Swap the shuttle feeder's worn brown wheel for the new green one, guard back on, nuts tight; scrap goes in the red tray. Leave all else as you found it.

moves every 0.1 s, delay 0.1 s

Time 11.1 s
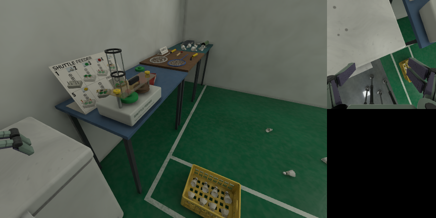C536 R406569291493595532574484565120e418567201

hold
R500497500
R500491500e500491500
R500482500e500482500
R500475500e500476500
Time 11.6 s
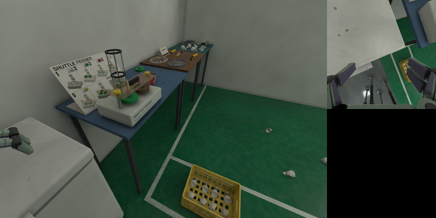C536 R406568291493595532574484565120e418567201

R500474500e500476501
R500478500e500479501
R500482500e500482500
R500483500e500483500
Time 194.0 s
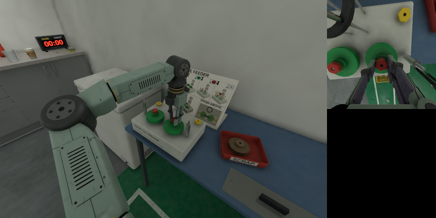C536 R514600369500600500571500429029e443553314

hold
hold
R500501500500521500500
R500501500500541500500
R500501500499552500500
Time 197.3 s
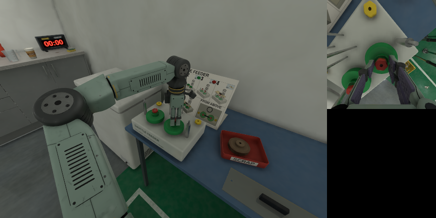C536 R514600369500600500505500400034e444548312

R501500499500561500500
R501500499500564500500
R500500498500563500500
R500500498500563501500
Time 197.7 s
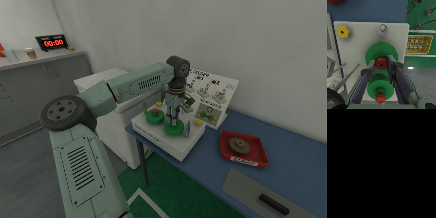C536 R514600369500600500431500428030e443554314

R500500498500563501500e500502501
R500500498500564501500
R499501498500562501500
R499501498499554501500
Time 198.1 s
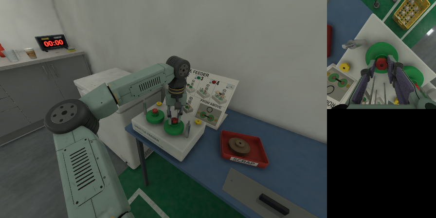C536 R514600369500600501400500508029e443557315

R499501498499540501500
R498500498500504501500
R498500499500468501515
R498500499499445501510
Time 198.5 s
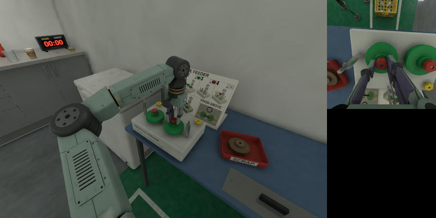C536 R514600369501600501416500555029e443561316

R499500499499438500500e501483495
R500501500500438500500
R500500500500437500500
R500500499500438500500
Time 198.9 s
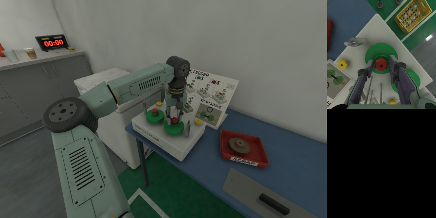C536 R514600369500600500403500476040e443554314

R500500500500436500500
R500500500500437499500
R499499500500438499500e500494497
R500499500500447499500
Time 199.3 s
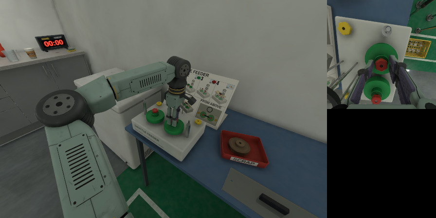C536 R514600369499600500458500409040e444548312

R500500500500460500480e501498500
R500500500500496500500
R500501500500533500500
R500501500500555500500
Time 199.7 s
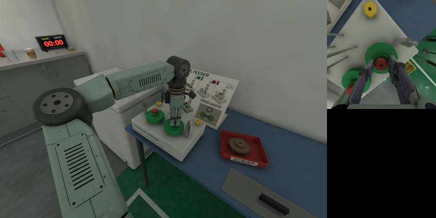C536 R514600368500600500505500400034e444548312

R501501499500561501500
R501501499500563501500
R500501499500564500500
R500501498499563500500
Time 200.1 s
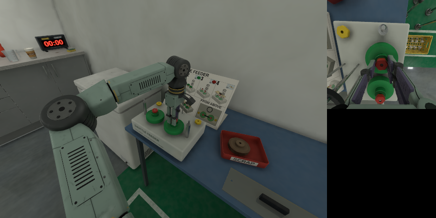C536 R514600369499600501431500428030e443554314

R500501498499563501500e500504501
R500501498500565501500e500498499
R499501498500563501500
R499501498500555501500
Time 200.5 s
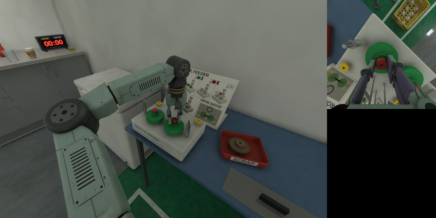C536 R514600369500600501400500508030e443556315

R499501498499544501500
R499501498499526501500
R498501499500511501500
hold
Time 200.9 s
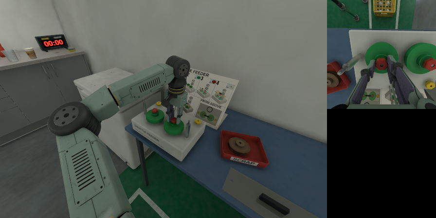C536 R514600369501600501423500563030e443560316

hold
R500500500500500500500
hold
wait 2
R498500499499478501514
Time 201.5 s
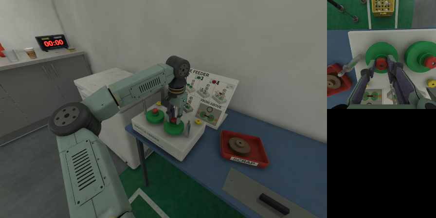C536 R514600369501600501424500565030e443560316

R498501499498456502510
R499501499499442501500
R500501499500439500500
R500500500500438500500
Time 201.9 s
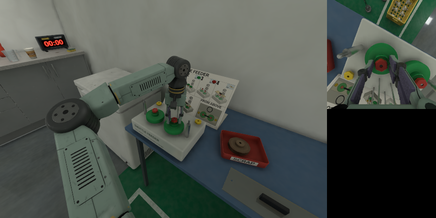C536 R514600368499600499401499510040e443557316

R500500500500437500500
R500500500500438499500
R500500500500437499500
R500500500500438499500
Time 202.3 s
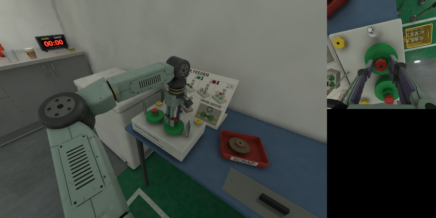C536 R514600368500600499430500429040e443551313

R500500500500439500500e500495498
R500500500500446500500
R500500500500460499480e499502500
R500500500500496500500
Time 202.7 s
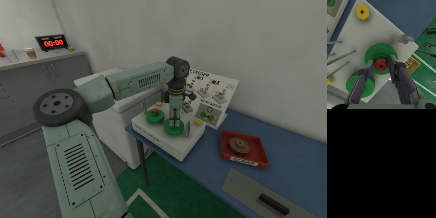C536 R514601368501600500503500400040e443548312

R500500500500533500500
R500500500500555500500
R500500499500562500500
R500500499500563501500
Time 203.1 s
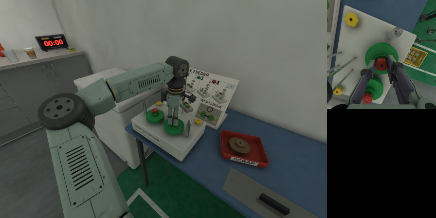C536 R514600369501600500459500409030e443551313

R500500498500564501500
R500500498500564500500e501509504
R500500498499564501500e501501501
R499500498499563501500
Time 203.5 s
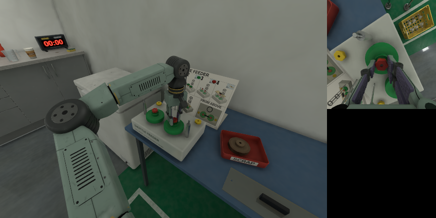C536 R514600369500600500403500474029e443557315

R499500498500563501500
R499500498500556501500
R498500498500541501500
R498500498500505501500
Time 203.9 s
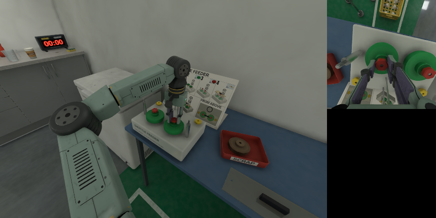C536 R514600369500600500415500552029e443560316

R498500499499468501514
R498500498499445501511
R499500499500439501500
R500500500500438500500
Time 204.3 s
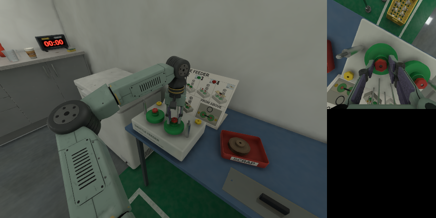C536 R514600368499600499400500509040e443558316

R500500500500438500500e499483493
R500500500500438500500
R500499500500436500500
R500499500500437499500
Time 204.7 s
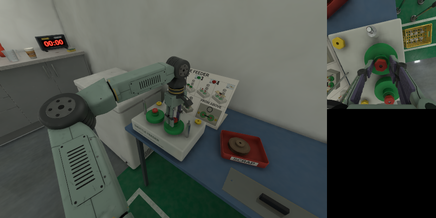C536 R514601368500600499430499429040e443552314

R500500500500440499500e499495497
R500500500500447500500e499500499
R500500500500460500480
R500500500500496500500
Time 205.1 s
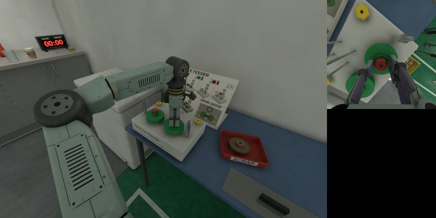C536 R514600368501600499503499400040e443548312

R500500500500533500500
R500501500500555500500
R501501499500562500500
R501501499500564500500
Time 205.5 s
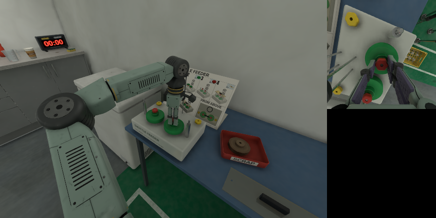C536 R514600369501600500458500409030e443551313

R501501498500563500500
R500501498500565500500
R500501498500564501500e500499500
R499501498500563501500
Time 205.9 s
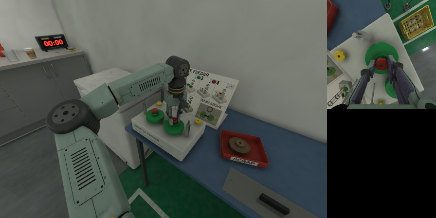C536 R514600369500600499403500475029e443557316

R499501498500562501500
R499501498499555501500
R498501498500542501500
R498501498500504501500
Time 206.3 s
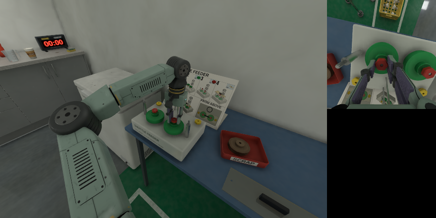C536 R514601369500600500415500553029e443559316

R498501498499467501514
R498501498499445501510
R499500499500439500500
R500499500500437500500e500481493
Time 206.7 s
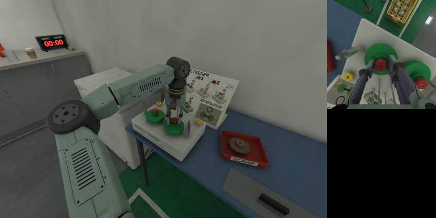C536 R514601368499600499400499509039e443558316

R500500500500438500500
R500500500500436500500
R500500500500438499500
R500500500500437499500
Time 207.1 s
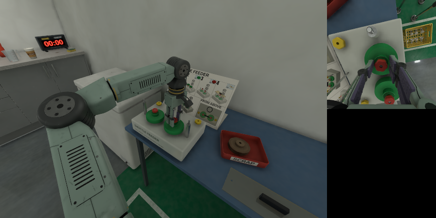C536 R514601368500600499430500429040e443551313

R500499500500439499500e499498498
R500499500500446500500
R500501500500460500480
R500500500500497500500
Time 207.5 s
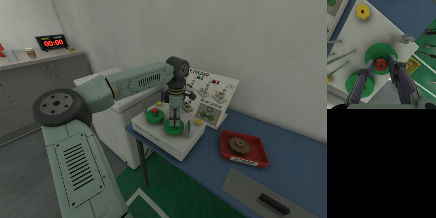C536 R514600368501600500503500400040e443547312

R500500500500533500500
R500500500500555500500
R501500499500561500500
R501500499499563500500
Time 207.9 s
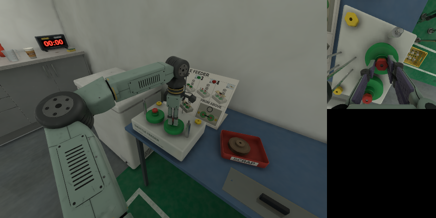C536 R514600369501600500459500409030e443550313

R500500498500565500500
R500500498500563500500
R500500498500563501500e501505503
R499500498500564501500e501500501
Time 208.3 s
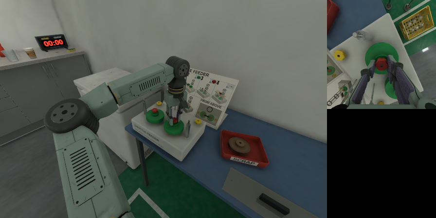C536 R514601369500600499403500474029e443556315

R499500498500563501500
R499500498500555501500
R498500498500545501500
R498500498500527501500
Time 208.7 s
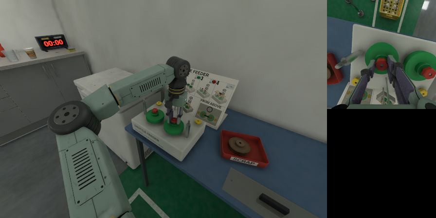C536 R514601369500600500415500553029e443559316

hold
hold
hold
R500500500500500500500
hold
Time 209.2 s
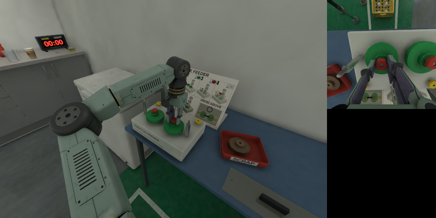C536 R514601369500600500424500565029e443560316

hold
hold
R498499499500479501514
R498500499500456501511
R499500499500443500500
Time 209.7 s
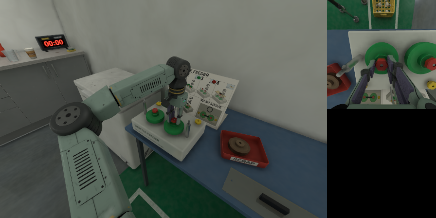C536 R514601369500600500418500557032e443560316

R500501500500440500500
R500500500500438500500
R500500500500436500500
R500499500500438499500
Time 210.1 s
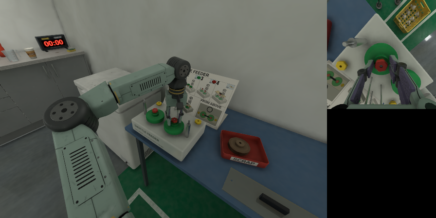C536 R514601369499600499403499476041e443554315

R499500500500437499500
R500500500500438499500
R500500500500439500500e500494497
R500500500500447500500
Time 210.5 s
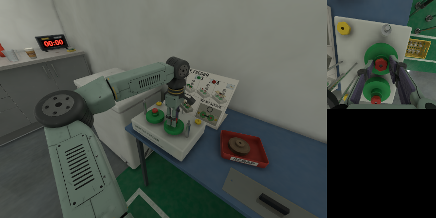C536 R514601368500600499457500410041e444548312

R500500500500460500480
R500500500500496500500
R501500500500533500500
R500500500500555500500
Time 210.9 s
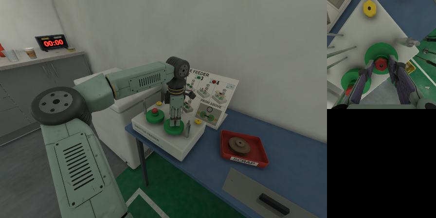C536 R514601369500600500505500400034e444547312

R500500499500562500500
R500500499500563500500
R500500499500564500500
R500500499500564501500
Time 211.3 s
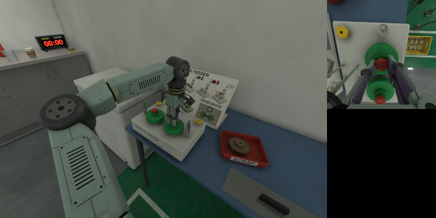C536 R514601369500600500431500427030e443553314

R500500499500564501500e501506503
R499500498500563501500e500499500
R499500498500562501500
R499500498500554501500
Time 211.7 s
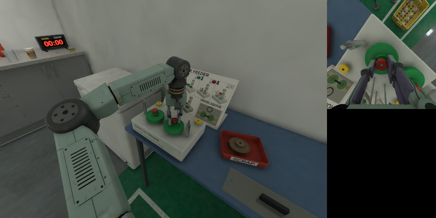C536 R514601369500600500400500509029e443557315

R499500499500541501500
R499500499500504501500
R498500499500467501514
R498500499500446500511
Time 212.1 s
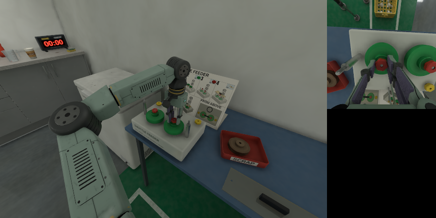C536 R514601369500600500417500555029e443559316

R499500499500438500500
R500500500500437500500
R500500500499437500500e502482494
R500500500500438500500
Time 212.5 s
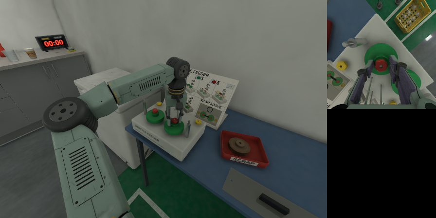C536 R514601368500600500403499477041e443554314

R500500500500438500500
R500500500500438500500e499494497
R500500500500438499500e498498498
R500500500500446499500
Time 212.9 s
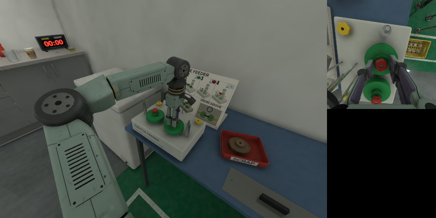C536 R514601369500600499457499410041e444548312

R500500500500460500480e498506501
R500499500500497500500
R500501500500533500500
R500500500500555500500
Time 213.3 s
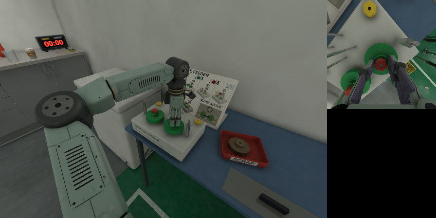C536 R514601368501600500505500400035e443550313

R501500499500562500500
R500500499500564500500
R500500498500564501500
R500500498500563501500e501501501
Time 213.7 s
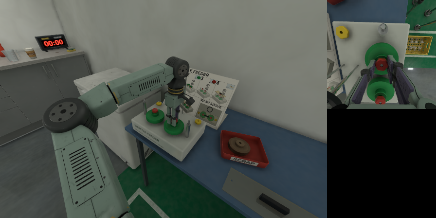C536 R514601369501600499431500428030e443556315

R500500498500564500500
R499500498500563501500e500503501
R499500498500563501500e500496499
R499500498500554501500
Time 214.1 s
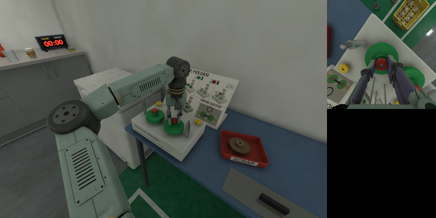C536 R514601369500600500400500509029e443558316

R498500498500545501500
R498500498500526501500
R498500498500511501500
hold
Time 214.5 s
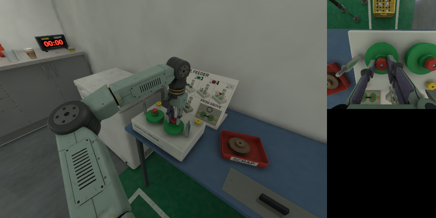C536 R514601369500600500423500564029e443559316

hold
R500500500500500500500
hold
hold
